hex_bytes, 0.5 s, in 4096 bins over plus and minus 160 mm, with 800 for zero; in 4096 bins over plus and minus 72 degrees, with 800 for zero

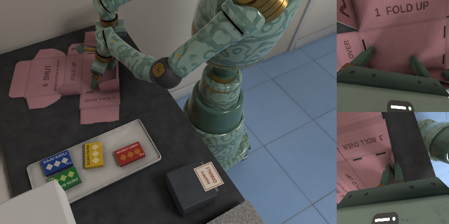R -218 830 933, 1 100 0, 99 -1 13, 10. L -271 863 805, -32 95 8, 25 0 97, 102. Base. Camera 880, 0 81 59, 100 0 0

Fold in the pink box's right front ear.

8557AC67482F7FF7F699780080080080080080011E800800800
